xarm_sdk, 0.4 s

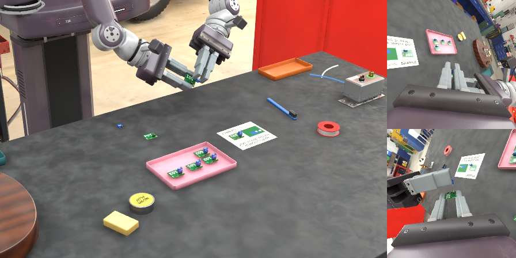R 550 1 974, 45 71 -54, 45 -71 -55, 24. L 590 11 1000, 47 -74 -49, -46 -68 57, 9. Camera 1608 -882 1585, -67 57 -48, 64 77 2
right.set_servo_cartesian([550.0, 0.8, 973.6, -134.5, -39.7, -0.6])
right.set_gripper_position(216)
left.set_servo_cartesian([590.2, 10.8, 1000.1, 130.4, -41.2, 3.4])
left.set_gripper_position(81)

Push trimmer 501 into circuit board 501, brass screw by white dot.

right.set_servo_cartesian([550.1, 0.9, 973.5, -134.5, -39.7, -0.6])
right.set_gripper_position(0)
left.set_servo_cartesian([581.4, 11.1, 995.5, 130.4, -41.1, 2.9])
left.set_gripper_position(0)
